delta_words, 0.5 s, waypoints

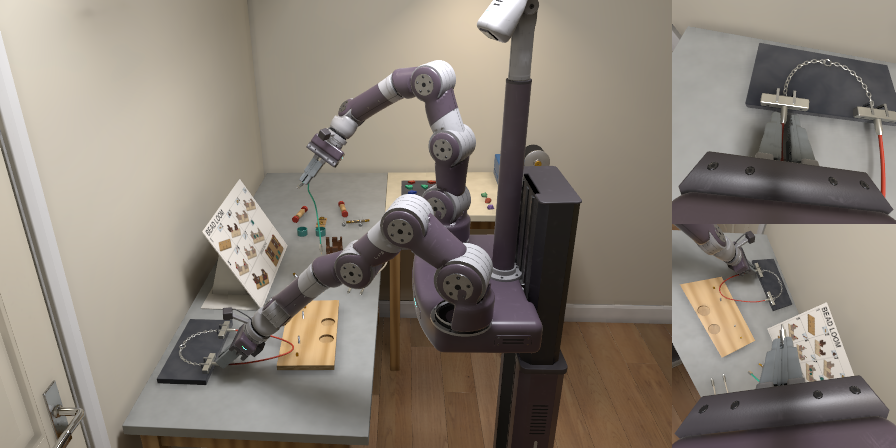R -110 612 1595, -62 75 -25, -78 -54 31, 3. L -332 984 1285, -70 70 10, 14 1 99, 13. Base. Camera 1021, -2 43 90, 100 4 0

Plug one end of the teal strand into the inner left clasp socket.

R left 47 down 10 near 59 tipnear 4 cw 6 tipright 3 close 3 L right 9 up 43 near 16 ccw 1 tipright 2 open 3 B500500500
